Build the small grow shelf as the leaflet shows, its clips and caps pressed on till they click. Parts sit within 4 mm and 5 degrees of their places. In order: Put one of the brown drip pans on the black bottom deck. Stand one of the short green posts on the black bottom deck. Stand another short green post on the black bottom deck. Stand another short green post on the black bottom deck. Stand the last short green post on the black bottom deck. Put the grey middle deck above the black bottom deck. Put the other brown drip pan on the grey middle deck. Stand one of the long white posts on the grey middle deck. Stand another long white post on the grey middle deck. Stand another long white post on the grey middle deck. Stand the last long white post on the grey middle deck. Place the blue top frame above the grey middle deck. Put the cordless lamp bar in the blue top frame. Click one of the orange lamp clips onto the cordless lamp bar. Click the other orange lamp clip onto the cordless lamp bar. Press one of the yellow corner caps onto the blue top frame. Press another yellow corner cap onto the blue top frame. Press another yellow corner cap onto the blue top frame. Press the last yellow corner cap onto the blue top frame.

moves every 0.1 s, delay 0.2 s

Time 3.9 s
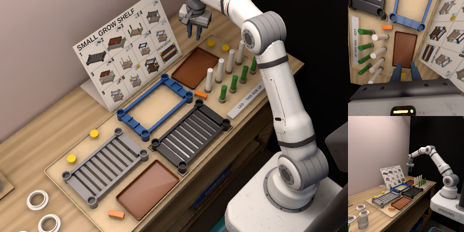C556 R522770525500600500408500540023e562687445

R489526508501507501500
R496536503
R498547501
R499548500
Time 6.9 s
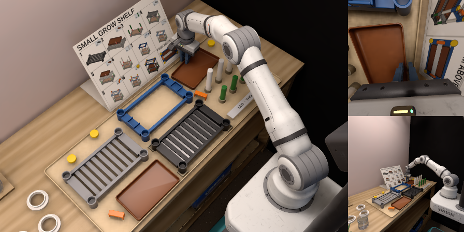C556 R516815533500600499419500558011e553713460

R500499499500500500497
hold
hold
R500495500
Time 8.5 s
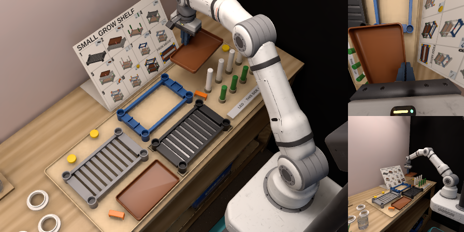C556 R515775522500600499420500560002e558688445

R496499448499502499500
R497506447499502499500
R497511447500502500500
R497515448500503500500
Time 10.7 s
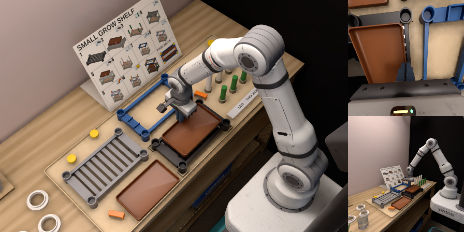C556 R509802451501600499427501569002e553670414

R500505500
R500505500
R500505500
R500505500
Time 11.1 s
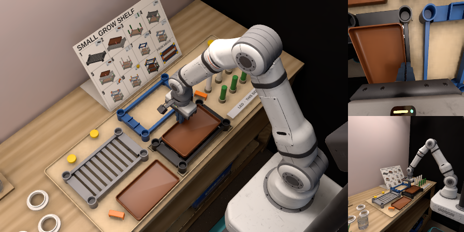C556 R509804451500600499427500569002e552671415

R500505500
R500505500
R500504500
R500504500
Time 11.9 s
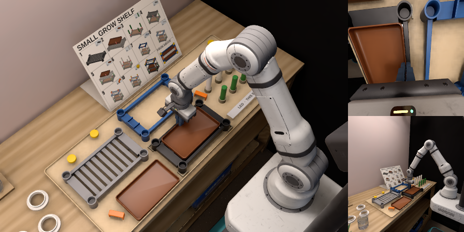C556 R509809451500600499427500569002e550673417

hold
hold
hold
hold
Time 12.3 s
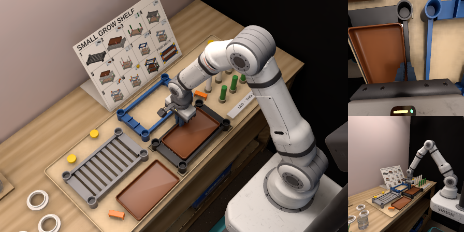C556 R509809451500600499427500569011e549674417

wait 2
R501490500
R501480500500500500523
R505478503
R510480507
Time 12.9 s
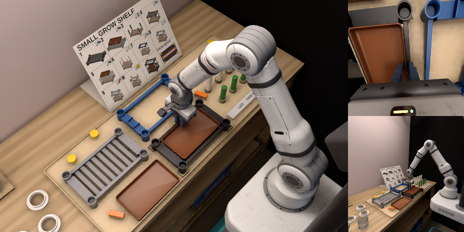C556 R509808451500600499427500569017e550673416

R520480516500499500500
R530480523500498500500
R536482528
R539484530500499499500
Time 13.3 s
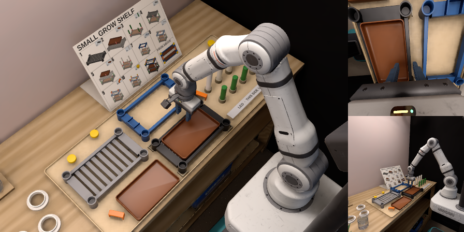C556 R514798454499600499427500568040e558668414

R540486531500498499500
R540487531
R540490531501498499500
R539492530501498499500
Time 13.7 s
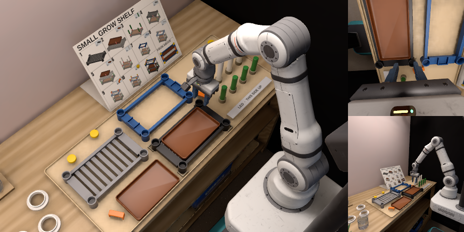C556 R531791467499600499425500566040e568665416

R535497527
R529502522500499499500
R517505514
R508507506
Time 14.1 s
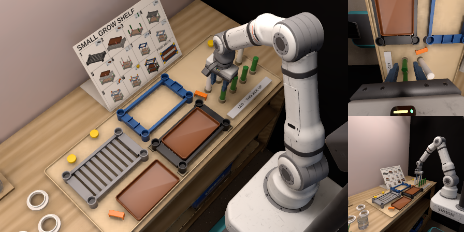C556 R547788480500600499424500564040e576664420

R503507502
R501505501500500500500
R500503500
hold
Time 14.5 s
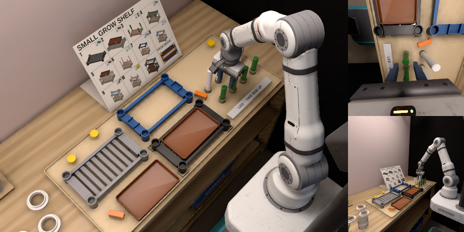C556 R553790484500600499423501564040e577666423

hold
hold
R500507500
R500514499
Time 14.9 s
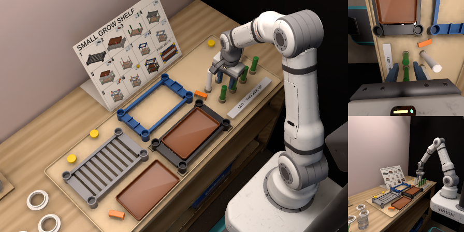C556 R553791484500600499423501564040e577666424

R500518499
R500518500
R500516500
R500512500
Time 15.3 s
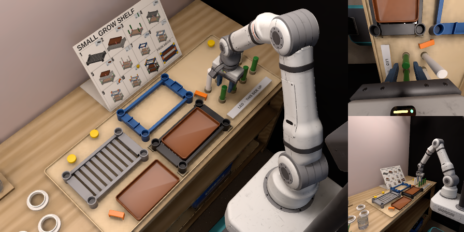C556 R553797484500600499423501564040e576668427

hold
R500501500
hold
hold
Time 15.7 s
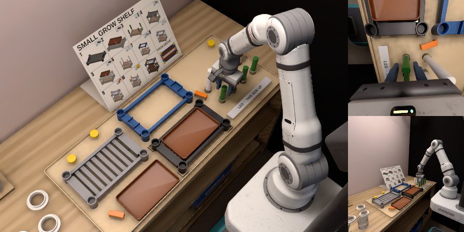C556 R553802484500600499423501564040e574670430

R500500500500500500469
hold
hold
hold
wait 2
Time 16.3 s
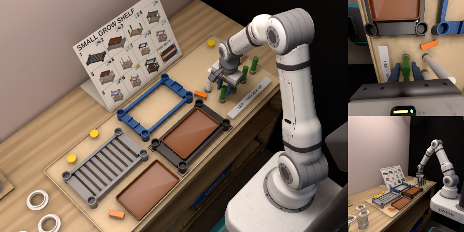C556 R552802484500600499423501564026e574670430

R500495500
R500488500
R500481499
R500476498
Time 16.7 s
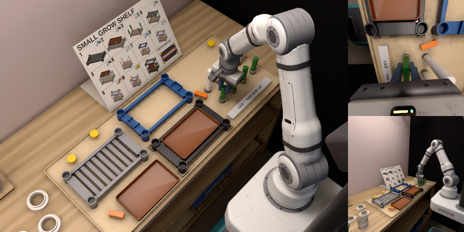C556 R552801484500600499423501564021e574670430

R495475496
R487478490
R477483482
R469487474
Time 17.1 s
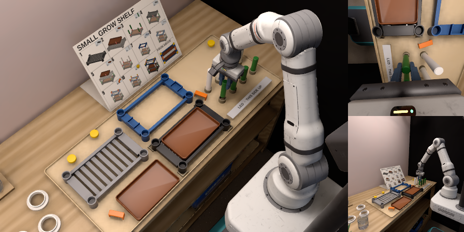C556 R552792483500600499423500564021e577666424

R463490469500500501500
R460493467
R460495466
R460497466
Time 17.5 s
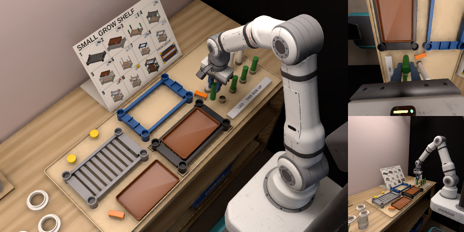C556 R539785473500600500423500564021e574663415

R460498467
R459498467
R459499466
R459500466
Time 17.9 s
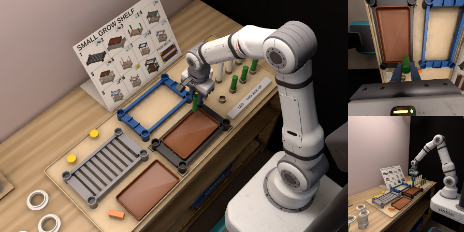C556 R521784458500600500423500564021e568662408

R459501467
R459502467
R462505468
R465508471
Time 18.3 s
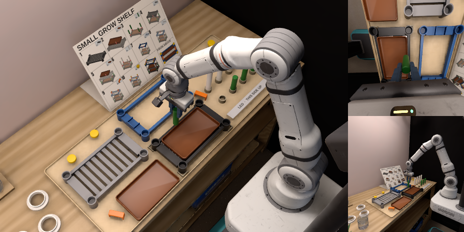C556 R503784443500600500423500564021e560663403

R474510479
R485510488
R494508495
R498506498
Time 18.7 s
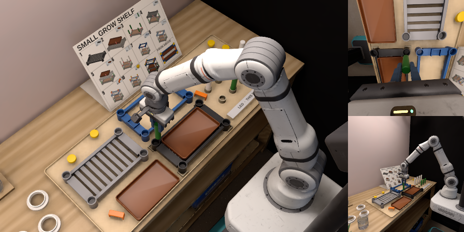C556 R488787431500600500423500564021e551667400

R500504500
hold
hold
hold
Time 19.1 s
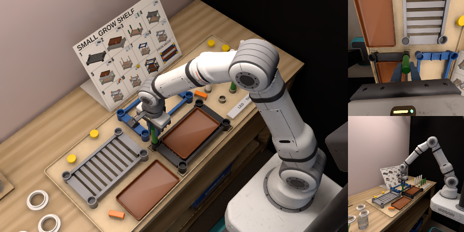C556 R486790430500600500423500564021e548668400

hold
R501502500
R501504500
R501505500
R500504500
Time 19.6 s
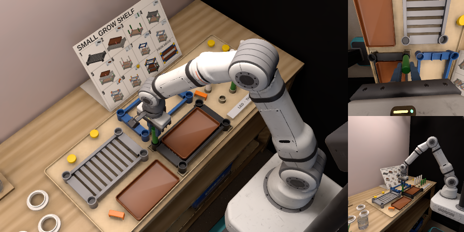C556 R487790430500600500423500564021e548668401

R500504500
R500505500
R500505500
R500505500
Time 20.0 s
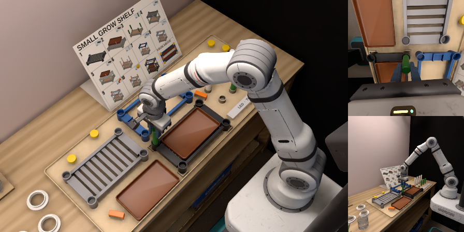C556 R487793430500600500423500564021e547669401

R500505500
R500505500
R500505500
R500504500
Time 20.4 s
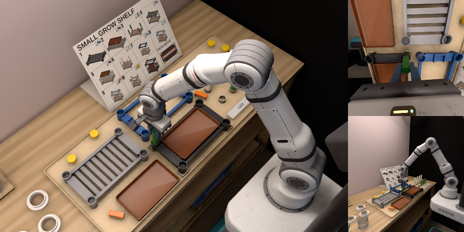C556 R487795430500600500423500564021e546670402

hold
R500501499501500500515
hold
hold
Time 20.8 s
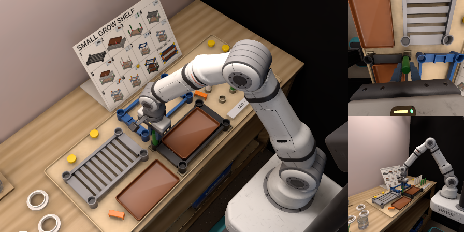C556 R487796430500600500423500564021e545670402

hold
hold
hold
hold
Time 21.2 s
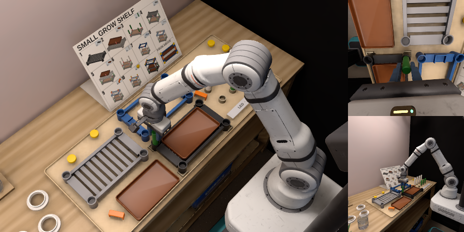C556 R487796430500600501423500564029e545670402

hold
hold
hold
R501488500
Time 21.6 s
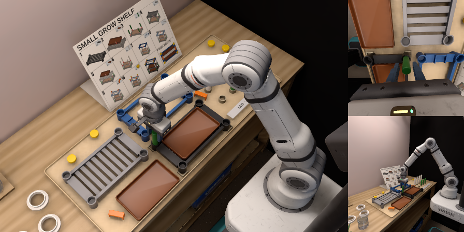C556 R487797430500600500423500564036e545670402

R501477501
R501474501
R503477503500500500504
R511482510
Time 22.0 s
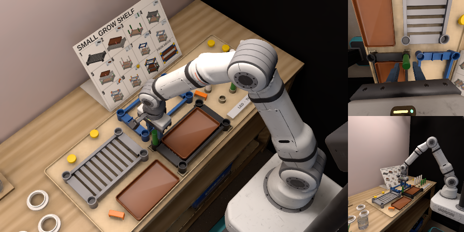C556 R487790430500600500423500564036e548668401

R520486518
R530491526
R537495532
R541497535
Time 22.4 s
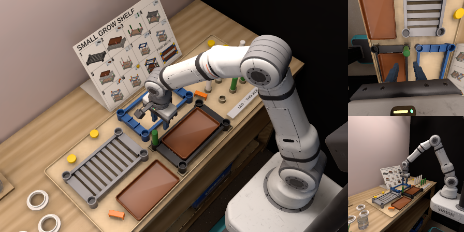C556 R493783436500600500423499564040e555665400

R541499535
R540500535500500499500
R541501535
R541501535
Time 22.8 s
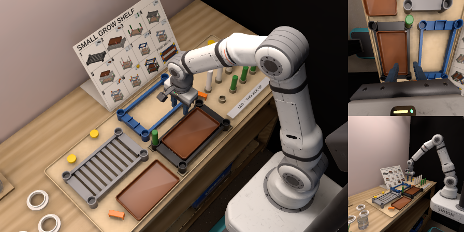C556 R511782451499600500423500564040e564662404

R541502535
R540502535
R540503535
R541503535
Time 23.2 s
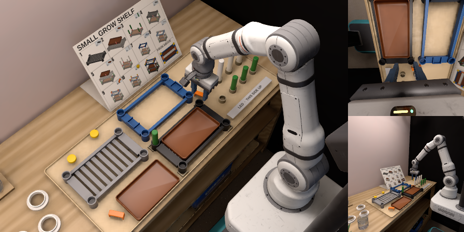C556 R529783466500600500423500564040e570662410

R541504535
R540505536
R539506535
R538509533
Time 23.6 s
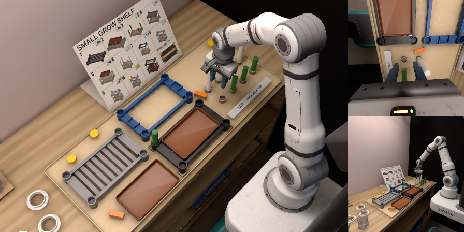C556 R547784481500600500423500564040e576663417

R534512529
R523512520
R511510510
R504507503
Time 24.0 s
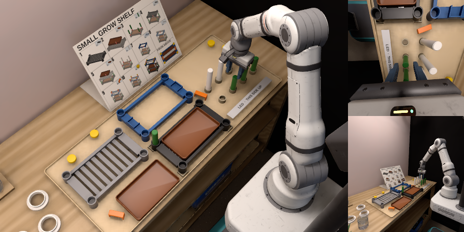C556 R562789495500600500423500564040e581667427

R501504501
R500502500
hold
R500500500
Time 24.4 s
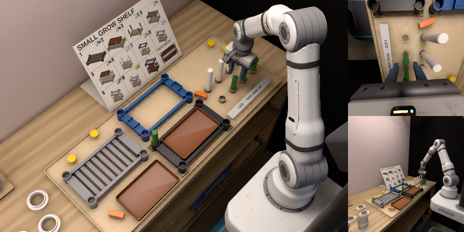C556 R564791496500600500423500564040e582669431

hold
R500501500
R500506500499500500500
R500513500
R500518500
R500519499
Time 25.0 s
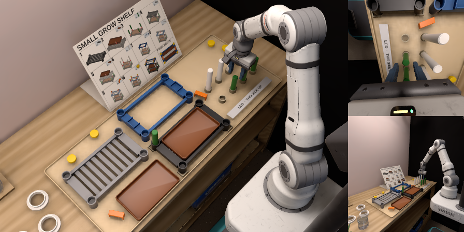C556 R564792496500600499423500564040e581669432

R500516499
R500511500
R500505500
hold
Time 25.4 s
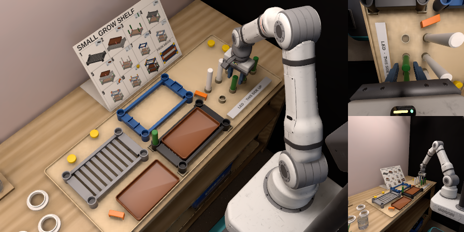C556 R564800496500600499423501564040e580673436

R501500500
hold
R500500500
hold
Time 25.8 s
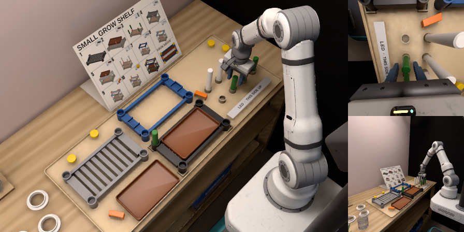C556 R564802496500600499423501564040e580673437

R500500500500500500469
hold
hold
hold
hold
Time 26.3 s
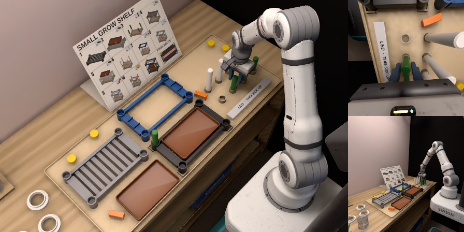C556 R564802496500600499423501564024e580673437

hold
R500495500
R500487500
R500481499
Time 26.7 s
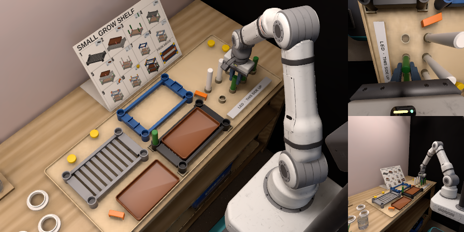C556 R564802496500600499423501564021e580673437

R499478499
R496480493
R490482483
R483485472
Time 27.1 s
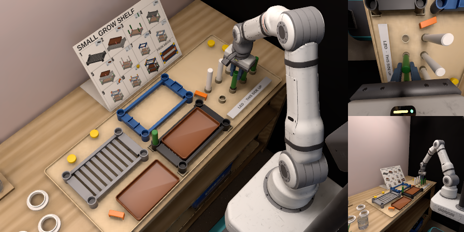C556 R564793496500600499423500564021e581670433

R477488461
R474492455
R472494452
R472495452
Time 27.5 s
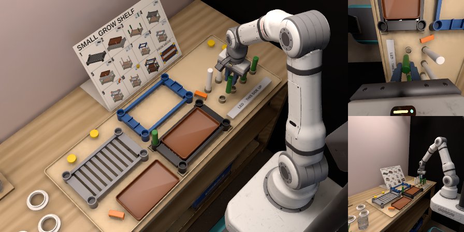C556 R556788482500600500423500564021e580664422

R472495452
R472496452
R472497452
R472498452
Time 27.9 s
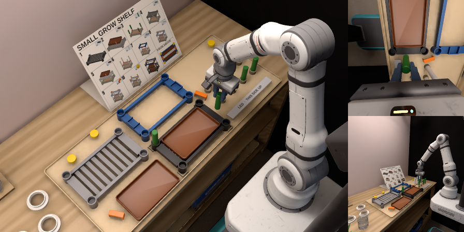C556 R543785461500600500423501564021e578659409

R472498452
R471498452
R471499452500500501500
R472500452
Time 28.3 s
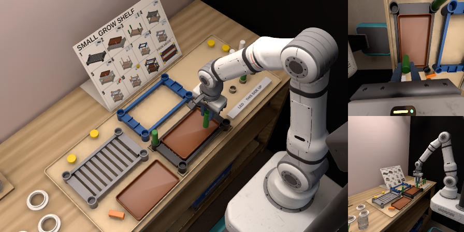C556 R531784440501600500423501564021e576657398

R472501452
R472504454
R474508457
R480509467
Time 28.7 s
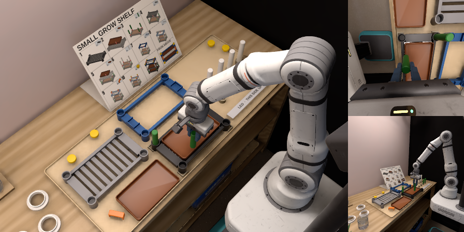C556 R519785419500600501423500564021e574656391

R488509482
R494508493
R498506498
R499504499
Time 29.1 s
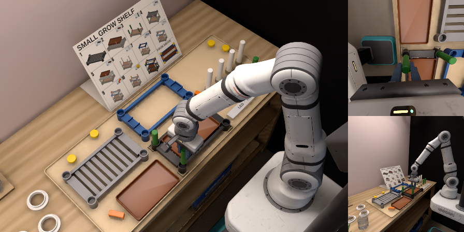C556 R512788408500600500423500564021e568658388

hold
hold
hold
R500500500
R500502500
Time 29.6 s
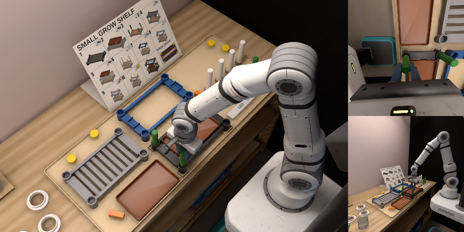C556 R511790407500600500423500564021e566658388

R500504500
R500504500
R500504500
R500505500
R500505500
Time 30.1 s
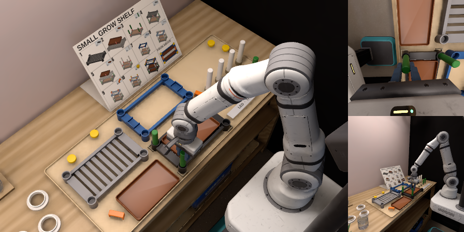C556 R511791407500600500423500564021e565659389

R500505500
R500505500
R500505500
R500505500
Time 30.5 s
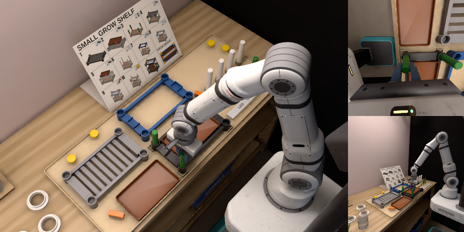C556 R511794407500600500423500564021e563659389

R500505500
R500503500
R500501500
R500500500500500500515
